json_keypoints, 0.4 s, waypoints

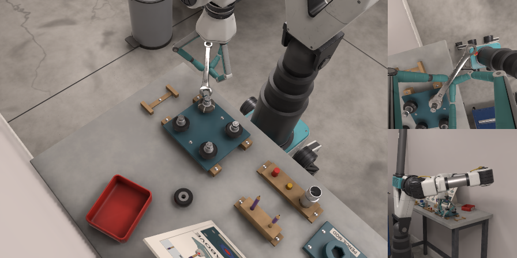R 308 -75 33, 2 0 -100, -75 67 -2, 8, tips 0 -17 167, 5 4 167, -6 4 166. Camera 720 312 705, -36 -37 -86, -77 63 6
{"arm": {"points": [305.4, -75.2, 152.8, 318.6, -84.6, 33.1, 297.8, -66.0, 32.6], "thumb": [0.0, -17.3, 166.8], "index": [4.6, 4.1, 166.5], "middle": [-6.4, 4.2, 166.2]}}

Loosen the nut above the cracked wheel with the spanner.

{"arm": {"points": [310.7, -67.2, 152.0, 321.0, -74.0, 32.3, 306.1, -60.6, 31.9], "thumb": [0.0, -9.2, 162.3], "index": [1.8, -2.6, 163.5], "middle": [-5.8, 0.3, 165.3]}}
